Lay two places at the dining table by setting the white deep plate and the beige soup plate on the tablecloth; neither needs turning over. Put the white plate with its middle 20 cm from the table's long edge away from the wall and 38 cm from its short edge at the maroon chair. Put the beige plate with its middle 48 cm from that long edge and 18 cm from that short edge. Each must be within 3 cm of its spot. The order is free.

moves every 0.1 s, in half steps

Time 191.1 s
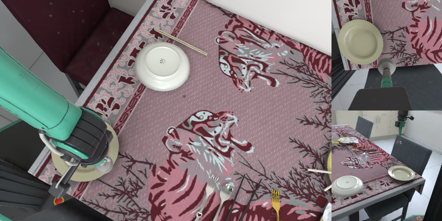C569 R476673279500600500589500455040e430542299

R499498502
R502500514500502500500
R509502532500506500500
R517504558501510498500
R526506582500514497500
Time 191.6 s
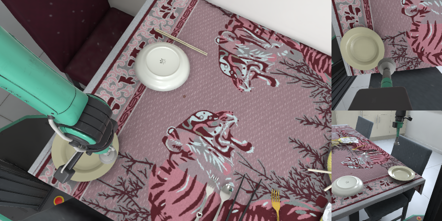C569 R479674288501600501586500450040e432543302

R530508600500516497500
R531508605502516497500
R534508608502518497500
R534508608502520497500
R533510609502520497500
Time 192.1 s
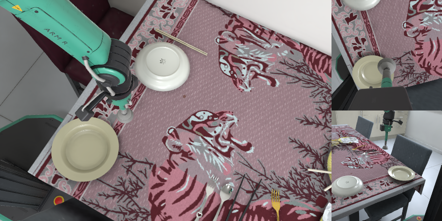C569 R488676316503600501577498436040e436545317

R533510609504520498500
R533510607504522498500
R533508607504522495500
R533508607504522495500
R533508607504524498500
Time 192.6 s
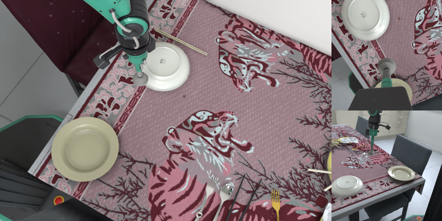C569 R498679345506600502563498422040e440551333

R534508605504526498500
R534508605504526498500
R532508604504526498500
R530508597504526498500
R525506581502522497500
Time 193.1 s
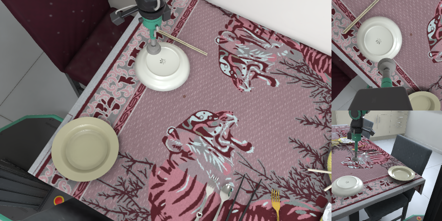C569 R507681372507600502542499409040e442564347

R517504558502516497500
R511500533502510497500
R503498512
R500498500
hold
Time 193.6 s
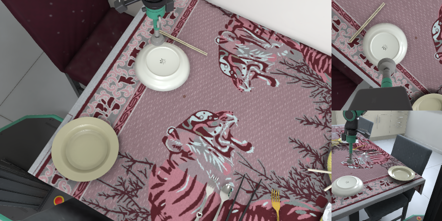C569 R509682378508600503537499407040e442568351

hold
hold
hold
R497496498
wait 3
R500500497
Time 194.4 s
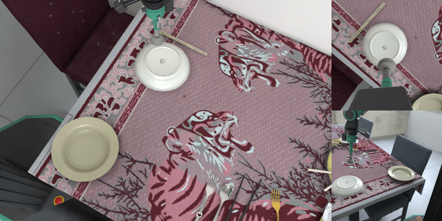C569 R509682378508600503537500407040e442568351

R500506497e501512498
R498520499e501524498
R497534500e500536500
R498546499e500546500
R498556499e503556500
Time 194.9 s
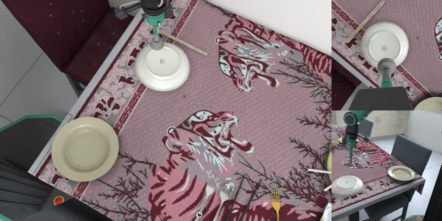C569 R509689378508600503537500407040e442576351

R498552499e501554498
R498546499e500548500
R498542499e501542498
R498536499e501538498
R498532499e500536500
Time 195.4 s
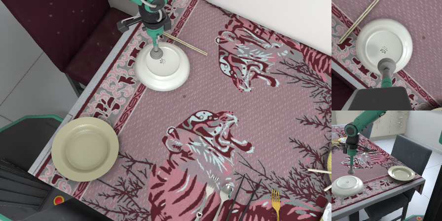C569 R509702378508600503537500407040e442588351

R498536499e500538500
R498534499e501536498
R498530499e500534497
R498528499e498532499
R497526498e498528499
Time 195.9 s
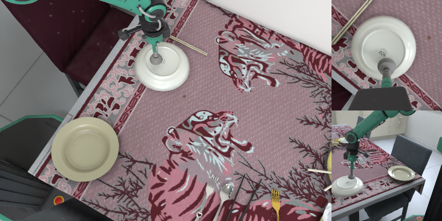C569 R509711378508600503537500407040e442598351

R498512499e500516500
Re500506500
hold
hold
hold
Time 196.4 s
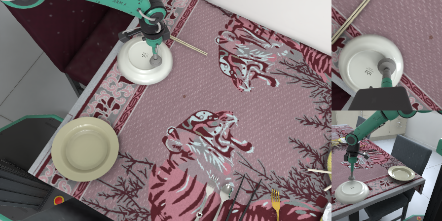C569 R509713378508600503537500407040e442600351

hold
hold
R487486500500498500500
R471476506502496501500
R446476515502492501500
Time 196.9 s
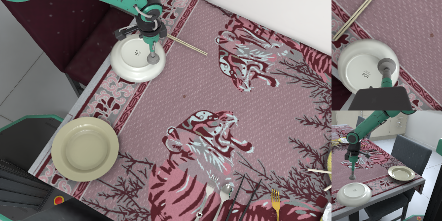C569 R505710379508600504539500408040e441596351

R423486520500490500500
R415494524500488500500
R421504523500488500500
R442518517502490501500
R470524510500494503500
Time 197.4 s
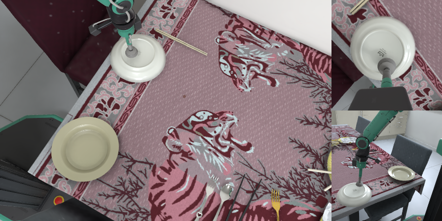C569 R487711384508600505547500412040e433585355

R490518503
R497506500
hold
hold
R496514502501498498500
R495528506
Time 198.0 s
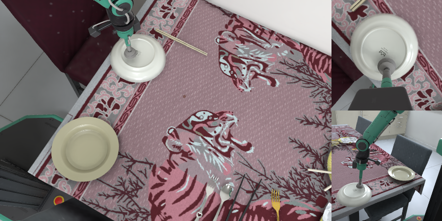C569 R486714385508600505548500412040e434587356

R495532506
R499526504
R499524502
R500522500
R498514499
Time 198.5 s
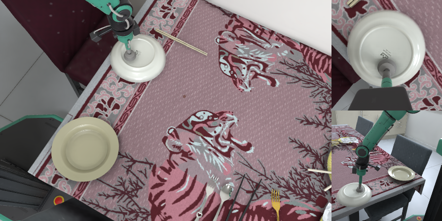C569 R486721387508600505549500413040e435593358

hold
hold
R497502498500500500460
hold
hold
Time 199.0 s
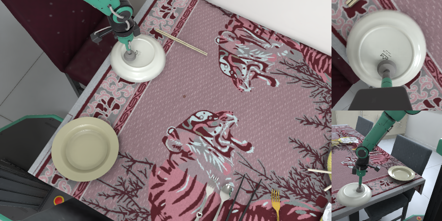C569 R486722387508600505549501413000e435594358

R497500498
hold
hold
hold
hold
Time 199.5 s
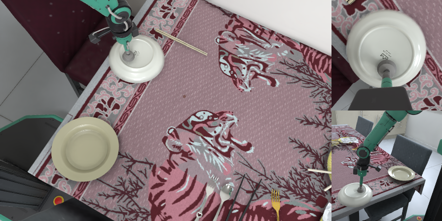C569 R485722386507600505549501413000e435595358

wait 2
R504498501
R504486501
R504472501
R504456501
R502448501
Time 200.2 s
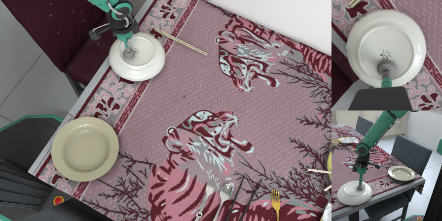C569 R485717386507600505549500413000e434590357

R503452502
R503466502
R502484501
hold
hold
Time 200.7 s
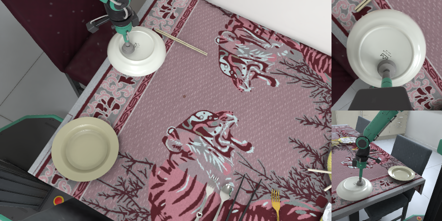C569 R485709386507600505549500413000e433585357

R504498501
R504498501
hold
R504500501
R508502503
hold
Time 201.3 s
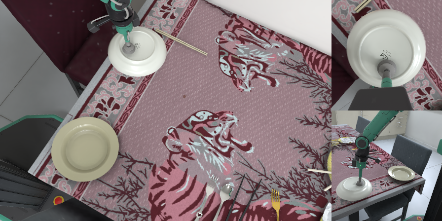C569 R486709386507600505549500413000e433585357

hold
hold
hold
R508500483501502498500
R513500462501508498500
R518500439501514498500
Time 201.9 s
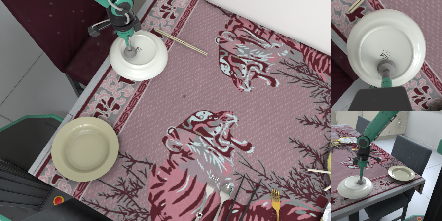C569 R487710381508600505545501411000e434585355

R522500419501518498500
R524502403500522500500
R528500399498524499500
R528500399498524499500
R528500399500524497500
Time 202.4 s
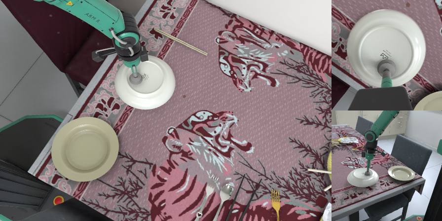C569 R493710355508600503526501403000e437583341

R528500399500524497500
R526500397498524499500
R528500396498524499500
R528500399498524499500
R529500397498524499500
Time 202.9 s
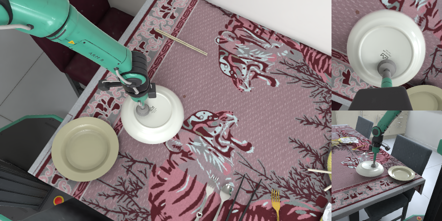C569 R500710327509600501504500400000e441584327

R528502399500524497500
R529500397500522497500
R529500397498522499500
R530502400498522499500
R527508403500520497500
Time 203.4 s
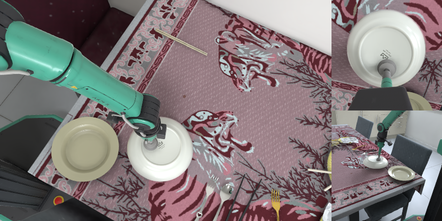C569 R506711300509600499483501401000e443589312

R524524418500516497500
R521538438498512499500
R515540464
R512532484498502496500
R508524496
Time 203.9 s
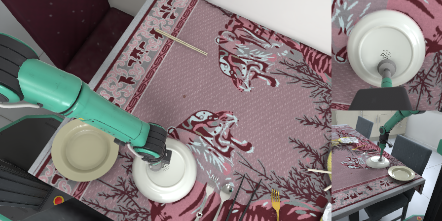C569 R510720288509600498476501403000e445601304

R504520501
hold
hold
R502508501499500502530
hold
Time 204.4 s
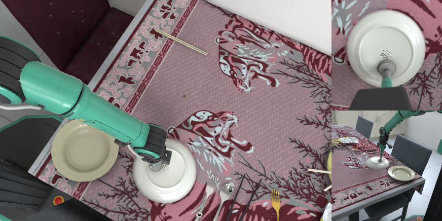C569 R510721288509600498476500403000e445604304

hold
R502508501
hold
hold
hold
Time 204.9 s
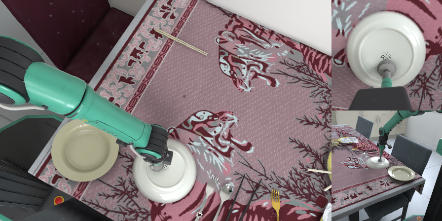C569 R511722288509600498476500403040e445603304

hold
hold
R493482502
R485460504
R463444510502500501500
R436440515
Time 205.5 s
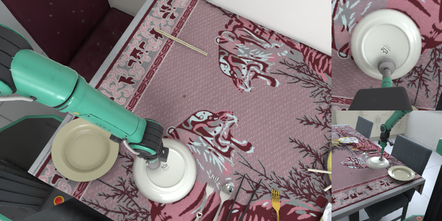C569 R506713289509600498476500403040e443594305

R410460520501502506500
R393484523
R389498525502500507500
R388498524502500507500
R387498525501502508500
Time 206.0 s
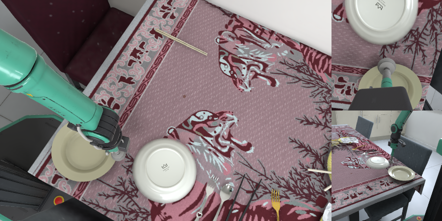C569 R478710295505600499475500403040e434576307

R387500525501502508500
R396508522
R407516521502500507500
R436526515
R468532509
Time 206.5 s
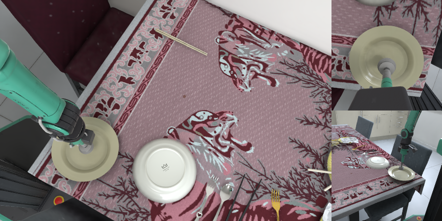C569 R455714300500600500474500403040e428571308

R488524503
hold
hold
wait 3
R497498500
R494498501
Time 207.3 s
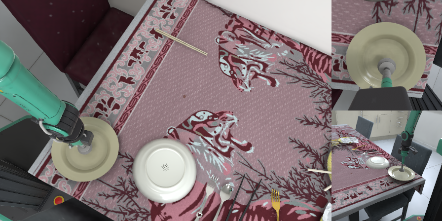C569 R454716300500600500474500403040e428573307

hold
hold
hold
R499518502
R496538505
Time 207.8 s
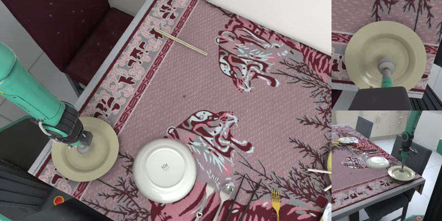C569 R454719300500600500474500403040e429574307

R496548505
R498544503
R498536503
R496528502
R497516500
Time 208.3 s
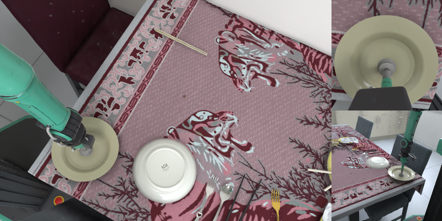C569 R453728301500600500474500403040e433583306

hold
hold
R499500502
R499500502500500500460
hold
hold
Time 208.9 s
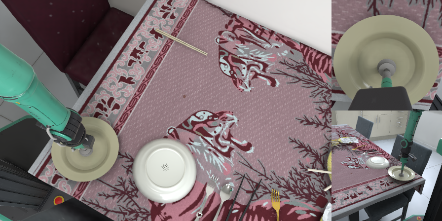C569 R453728301500600500474500403000e433584306

hold
hold
hold
hold
hold
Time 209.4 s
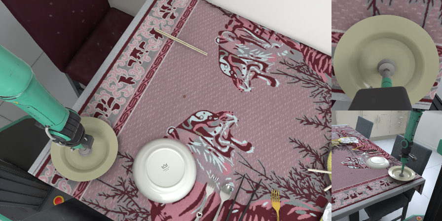C569 R453728301500600500474500403000e433584306

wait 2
R503498500
R504488501
R504472501
R503456500
R503448500
R503452500
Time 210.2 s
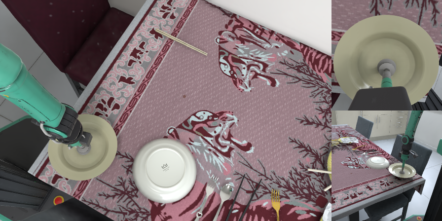C569 R453720301500600500474500403000e430577307

R503466500
R503482500
hold
hold
hold
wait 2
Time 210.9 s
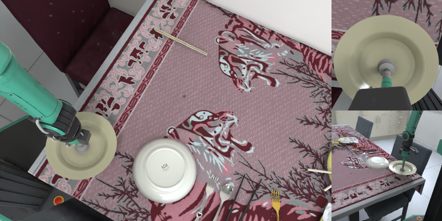C569 R453716301500600500474500403000e428573307

R504500501
R506500502
hold
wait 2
R512500517500494500500
R528500536500486500500
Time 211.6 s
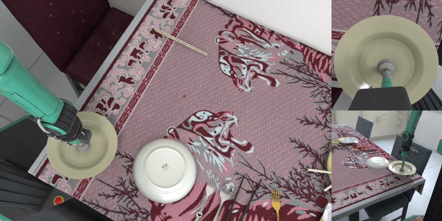C569 R454716302500600500476501403000e429573308

R545500561500478500500
R556498576500474500500
R562500588500470500500
R565500591501470498500
R565500593503474500500
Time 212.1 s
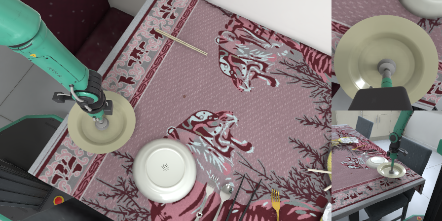C569 R468716322500600499500499400000e434577323

R568498593503476500500
R570500594501476498500
R566500592501478498500
R567500594501480498500
R568500593501480498500
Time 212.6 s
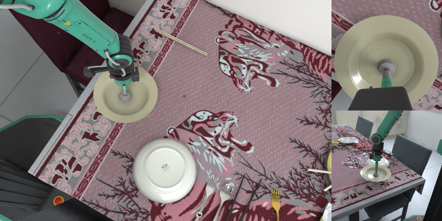C569 R486716347500600500521500402000e439585337

R566502592503482500500
R566504592503484500500
R560522580501488498500
R549538564501492498500
R531544538501494498500
